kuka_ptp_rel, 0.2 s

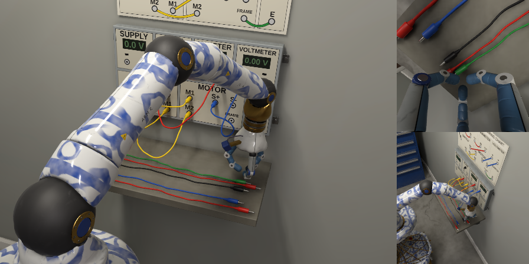R joints 9 56 -23 68 26 62 -59, 611 -192 855, 1 7 -100, 91 40 4, 15, tips 0 -15 132, 13 8 132, -14 8 132. Torso joints 520. Base. Camera -290 -312 1456, 85 25 -47, 30 -95 5

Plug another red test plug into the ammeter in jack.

PTP_REL {A1 -0.42, A2 -0.53, A3 1.15, A4 2.53, A5 -0.55, A6 -2.34, A7 -3.44}
GRIP(7.6)
SET_thumb({thumb_x 0.0, thumb_y 3.3, thumb_z 0.0})
SET_index({index_x -2.8, index_y -1.5, index_z 0.1})
SET_middle({middle_x 2.8, middle_y -1.5, middle_z 0.1})
